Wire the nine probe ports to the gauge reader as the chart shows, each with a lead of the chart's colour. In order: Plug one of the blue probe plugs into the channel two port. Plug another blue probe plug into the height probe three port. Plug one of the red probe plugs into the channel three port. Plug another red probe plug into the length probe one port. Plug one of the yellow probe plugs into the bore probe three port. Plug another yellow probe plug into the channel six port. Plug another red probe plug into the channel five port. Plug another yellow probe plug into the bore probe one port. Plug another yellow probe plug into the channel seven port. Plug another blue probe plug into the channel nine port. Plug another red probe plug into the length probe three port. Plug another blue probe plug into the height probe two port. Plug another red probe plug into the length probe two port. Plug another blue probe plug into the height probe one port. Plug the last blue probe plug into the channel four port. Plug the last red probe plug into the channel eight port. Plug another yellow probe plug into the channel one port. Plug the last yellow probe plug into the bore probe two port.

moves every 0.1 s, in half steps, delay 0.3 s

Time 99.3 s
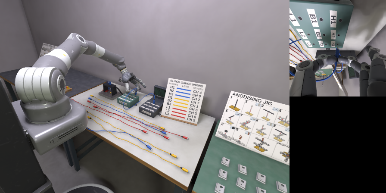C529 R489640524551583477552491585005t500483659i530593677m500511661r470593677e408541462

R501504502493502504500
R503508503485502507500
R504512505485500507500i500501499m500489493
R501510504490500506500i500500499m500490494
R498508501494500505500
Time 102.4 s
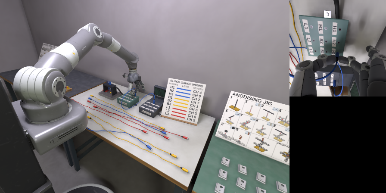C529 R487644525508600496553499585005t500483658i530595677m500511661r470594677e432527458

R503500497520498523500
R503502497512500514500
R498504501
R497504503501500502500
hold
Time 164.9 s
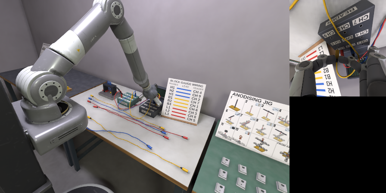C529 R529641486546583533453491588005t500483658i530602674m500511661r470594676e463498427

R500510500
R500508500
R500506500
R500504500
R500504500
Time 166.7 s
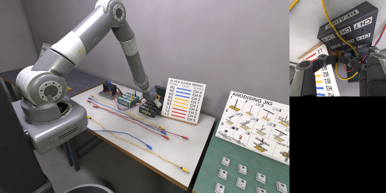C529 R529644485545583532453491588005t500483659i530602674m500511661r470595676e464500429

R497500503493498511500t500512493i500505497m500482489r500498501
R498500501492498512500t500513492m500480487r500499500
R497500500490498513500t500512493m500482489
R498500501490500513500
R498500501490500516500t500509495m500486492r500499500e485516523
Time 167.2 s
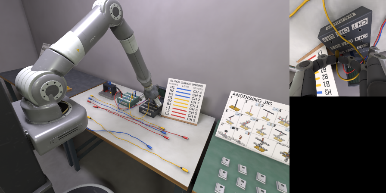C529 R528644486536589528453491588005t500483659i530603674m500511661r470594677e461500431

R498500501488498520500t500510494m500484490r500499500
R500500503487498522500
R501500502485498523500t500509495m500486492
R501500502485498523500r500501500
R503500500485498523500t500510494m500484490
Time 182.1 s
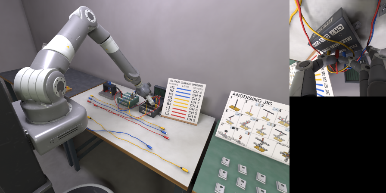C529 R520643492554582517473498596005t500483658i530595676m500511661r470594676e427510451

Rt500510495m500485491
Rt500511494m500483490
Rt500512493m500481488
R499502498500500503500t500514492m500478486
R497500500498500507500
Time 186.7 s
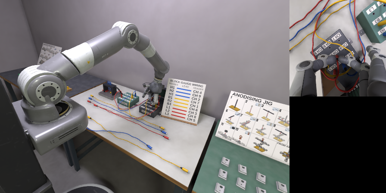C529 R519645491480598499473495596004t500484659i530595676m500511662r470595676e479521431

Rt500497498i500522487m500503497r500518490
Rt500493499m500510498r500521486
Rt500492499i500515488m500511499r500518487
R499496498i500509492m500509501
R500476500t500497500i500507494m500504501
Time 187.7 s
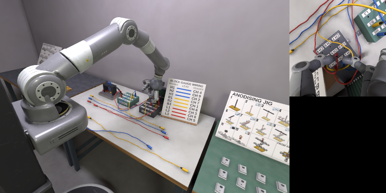C529 R519634491481598500476495597023t500476658i530625657m500522660r470624657e476513429

R456424504500570487500
R452444502497572487500
R450460503494574487500
R447468506492574488500
R443474507491574489500
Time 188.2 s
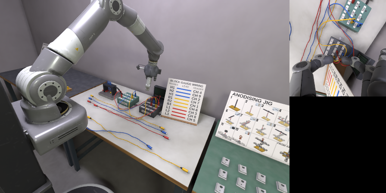C529 R511613492492599507525495597022t500476658i530625657m500521660r470624657e463494424

R443482507489574491500
R441488508488574492500
R441492508486574493500
R440496509486572496500
R438500511485572497500
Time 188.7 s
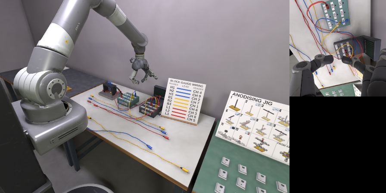C529 R494605493506600499586495550022t500476658i530625657m500521660r470624657e437485429

R437504512483574499500
R437506512484574500500
R437510512487574503500
R437512512487572506500e475536532
R435514513488572508500e481534530
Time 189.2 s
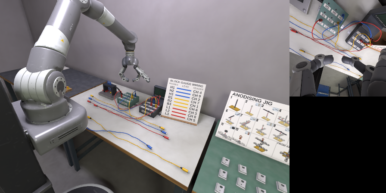C529 R477605496501598481598495482022t500476658i530625657m500521660r470624657e424491438

R432518516488574508500
R434520515488574510500
R432522516492572512500
R431526517493572514500
R430526520496574514500
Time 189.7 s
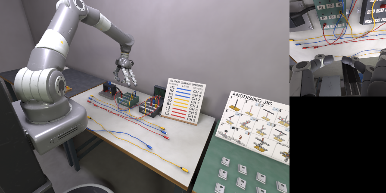C529 R458609500479595477563495422022t500476658i530625657m500521660r470624657e419500446

R429530521499574514500
R426534524499574514500
R421540528502574514500
R418544533503572513500
R415550539505572512500e433510499
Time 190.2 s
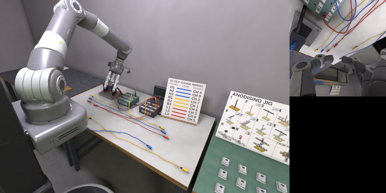C529 R440616506458591494504495400022t500476658i530625657m500521660r470624657e414501447

R413554546506570510500e425518498
R417558550508564509500e426526500
R425558551508554506500e430532502
R438554548507540505500e443536504
R448546544505528503500e454538505
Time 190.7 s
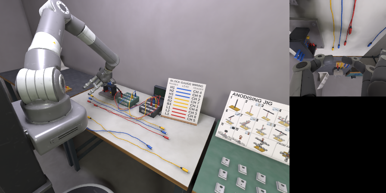C529 R416630518454585528441494420022t500476658i530625657m500521660r470624657e398504447

R462536535
R472524526
R486512515502500499500
R495504504
hold
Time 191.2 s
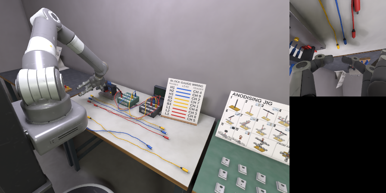C529 R401643531461582542421494439022t500476658i530625657m500521660r470624657e384515449

hold
hold
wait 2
R492518509503500503500
R482538518505498509500
R474554525505496512500
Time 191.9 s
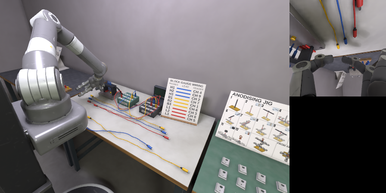C529 R401643531461582543421494439022t500476658i530625657m500521660r470624657e384515449

R475558524505496515500
R480554517505498515500e516558525
R489546512503498510500
R494536505502498506500
R498526501
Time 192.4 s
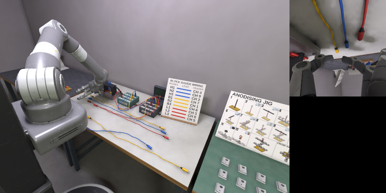C529 R395656537452575545423488437022t500476658i530625657m500521660r470624657e388529456

R500514500
R501508502500500500500t500499500
hold
Rt500498500
Rm500501501
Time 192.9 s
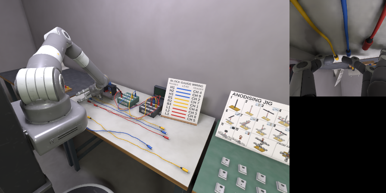C529 R394662538450574546424488436020t500478658i530625657m500521660r470624657e389534458

Rt500502501m500498501
Rt500504501m500496501
Rm500495500
R500504500t500504500m500495500
Rt500503500m500495500
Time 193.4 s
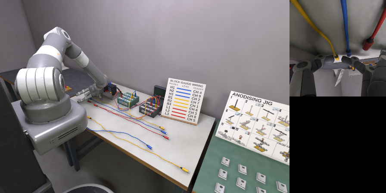C529 R394662538451574546423488437017t500479657i530625657m500520660r470624657e389534458

Rt500503500m500495500
Rt500503500m500495500
R499502498t500499500m500499500
Rt500503497i500498502m500493496r500497502
Rt500508494i500495505m500486491r500493506
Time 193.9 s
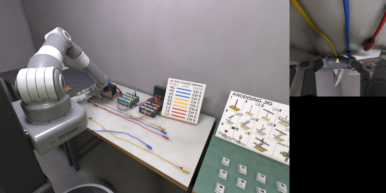C529 R394662538450574546424487436006t500484658i530625657m500513660r470624657e390534458

Rt500512492i500492507m500481488r500492506
Ri500492507r500492506
R502500499t500514492i500492506m500480489r500492506
R505484496499498498500i500491507r500492505
R512462492499494498500r500492505
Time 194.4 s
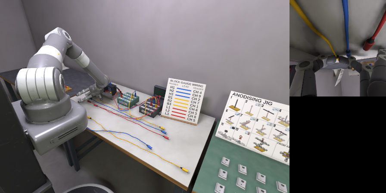C529 R394662538450573545424487436005t500483658i530620662m500512659r470617663e390534458

R522434489499484496500t500513491i500492505m500482489r500492505
R530416485494470492500t500511493i500496503m500486491r500492505e514450488
R538408486490456488500t500512492i500498502m500484490r500492505e513462491
R541410486490444485500t500513491i500496502m500482488r500492504e523474496
R545418488490440482500t500514491i500499500m500481488
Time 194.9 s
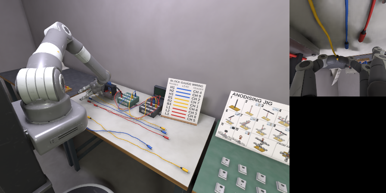C529 R398649535447576537432488428005t500483659i530608670m500511660r470604672e392525456

R545430491490440482500
R543440492492440481500r500497501
R542450493495440478500t500514490
R540456495497440479500
R537460494499440480500
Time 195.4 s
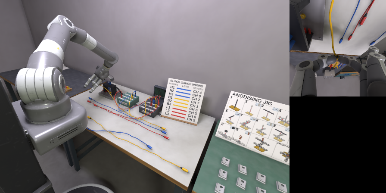C529 R408630532449586505472489405005t500484659i530601674m500511660r470596676e398521455

R537464494502440480500
R536468496504440480500
R536472496507440481500
R534474494508440482500
R533478495510442484500
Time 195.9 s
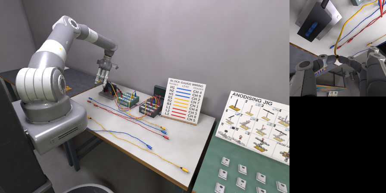C529 R419619529471594482526489404005t500484659i530601674m500511660r470594676e403521456

R533480495513442484500
R534482494513442484500
R533482495515442487500
R533486495516440489500e480450467
R534488494518442490500e486448465
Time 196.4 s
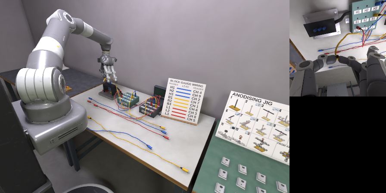C529 R429613528497598482572490431005t500484659i530601674m500511660r470594676e400514453

R536490496519442492500
R536492496520442496500
R534494494520442499500
R536496496520442499500
R534498497520442502500
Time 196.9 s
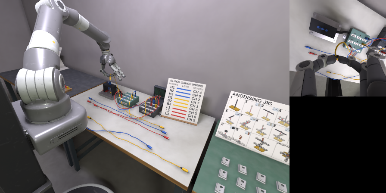C529 R440610527511599505598490485005t500484659i530601674m500511660r470594676e399497442

R534500497520442504500
R536502496519446507500
R534504497518448508500
R533506498516448510500
R531508500513448512500
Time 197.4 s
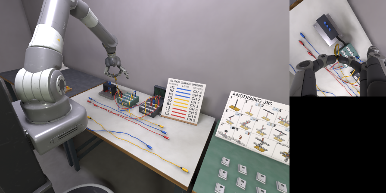C529 R449610527500596526592490537005t500484659i530601674m500511660r470594676e418486434

R534510500513448515500
R534514500514446517500
R534518500513442518500
R533522501508442519500
R531528502507442520500
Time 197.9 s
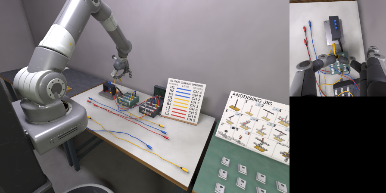C529 R457612527475591533563490577005t500484659i530601674m500511660r470594676e445490431

R528536502505444522500
R523538502503450519500
R515540503502458514500m500482489
R510540502502470511500
R504538502501482507500
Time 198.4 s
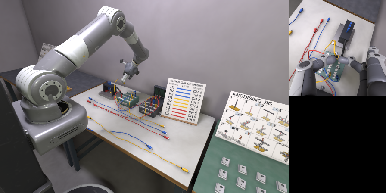C529 R465620527446582516516491598005t500484659i530601674m500511660r470594676e467514437

R503528500500490503500
R499514498m500483490
Rt500510492i500505497m500489494r500499501
R498500501t500508494m500493497
Ri500506496
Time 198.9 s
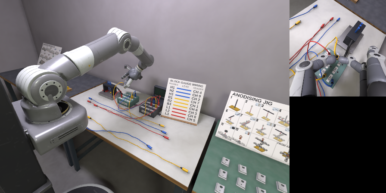C529 R466628527439579507499491600005t500484659i530601674m500511660r470594676e470529442

Rt500506496m500491495
Rt500505499m500490494r500501499
Rt500504500m500491495
Rt500505499m500489494
Rt500507497m500487492
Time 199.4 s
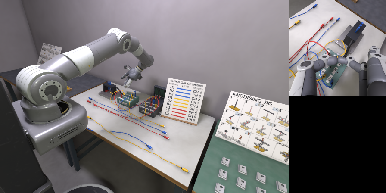C529 R466629527439579507500491600000t500489655i530603673m500507659r470593677e470530442

Rt500508496m500485491
Rt500510495m500483489
R500498500t500509495i500504498
R500488500500506494500t500504497m500490492r500507497
R499478498500514487500t500493500i500511492m500504498r500520489
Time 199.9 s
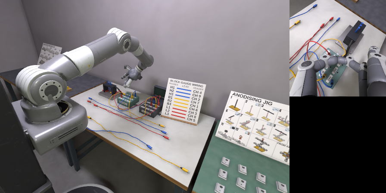C529 R466628527439579507500491600000t500490655i530603674m500507659r470594676e470530442

R496478498496526474500t500485502i500516488m500515501
R496488501494540463500t500485503i500513490m500516502r500519487
R494494502491548455500t500490502i500511491r500514489
R496496501487550454500t500496501i500507494m500505501r500510492
R495498504482548455500
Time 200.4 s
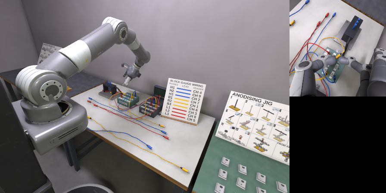C529 R466625527456589515518492598016t500479657i530618663m500518659r470615665e462512439

R495502507481546459500
R497506508478544459500m500499500
R498510507473546460500t500501500
R495516507470546462500
R497524508473540468500m500499500
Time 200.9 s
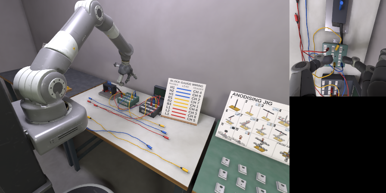C529 R466626528501600509557492582025t500475657i530625657m500523660r470625657e432503446

R500532506479526479500
R500538500489512491500
R499532498
R499516498
hold
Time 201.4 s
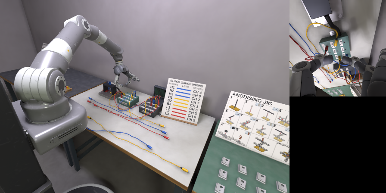C529 R466632529522596485578492562023t500476657i530625657m500521660r470625657e417521457

hold
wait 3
R500500500
hold
hold
R495524507499506498500
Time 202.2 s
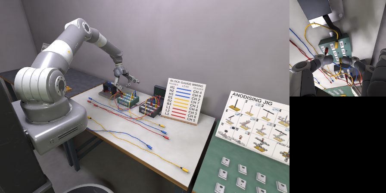C529 R466635529522596485578492562022t500476657i530625657m500521660r470625657e417522458

R492548512499512498500
R495562512500512500500
R498558507502508499500
R498546501
R498532501
R500518500
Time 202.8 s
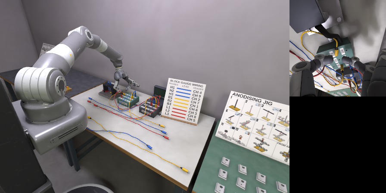C529 R464645531522596483582492556022t500476657i530625657m500521660r470625657e418531460

hold
hold
Rt500501501
Rt500503501m500496500
Rt500504501m500495500
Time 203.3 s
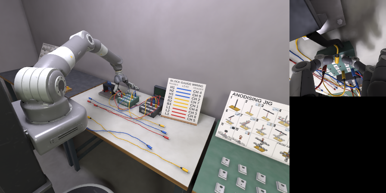C529 R464651531522596483582491556022t500476657i530625657m500521660r470625657e418537462

Rt500504500m500495500
Rt500504500m500495500
Rm500495500
Rt500503500m500495500
Rt500503500m500495500
Rt500501499m500497498
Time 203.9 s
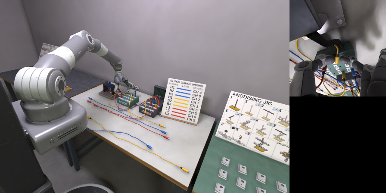C529 R464651531522596483582491556011t500481657i530625657m500515660r470625657e418537462

Rt500501499i500497502m500496497r500496503
Rt500503499i500496503m500494497r500495504
R500498500t500503499i500495504r500494505
R500488500i500495504m500495498r500496504
R500478500r500496503
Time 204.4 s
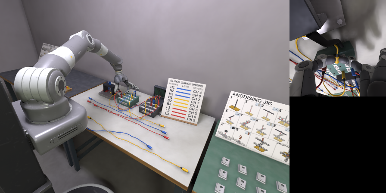C529 R464651531522596483582491556006t500482657i530622659m500512660r470621660e418537462

R500472500
R500472500i500498502r500499500
R500472500r500500499
R500474500
R500474500
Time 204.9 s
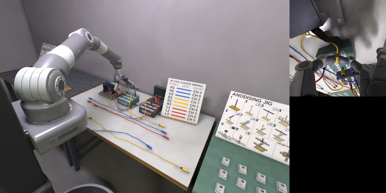C529 R464645531522596484582491556006t500482658i530617663m500511660r470616664e418533461

R500474500
R500474500
R500474500
R500472500
R500476497
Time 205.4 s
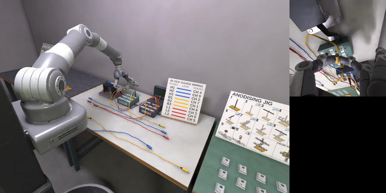C529 R464638531522596484582490556006t500482658i530616664m500511660r470616663e417528460

R502486499
hold
hold
hold
R496482495
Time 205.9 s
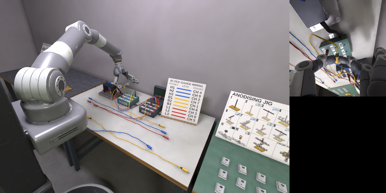C529 R464633531522596483582491556006t500482658i530616664m500511660r470616663e417526459

R491468487
R477468464
R463480442
R453488432e454436468
R453494430e454444468
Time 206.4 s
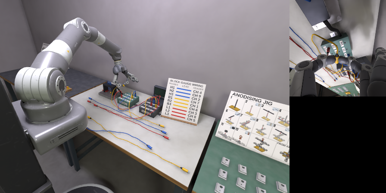C529 R462629528522596484582490556006t500482658i530616664m500511660r470616663e414518456

R453500430
R456502430
R455504428
R454508431
R454512431
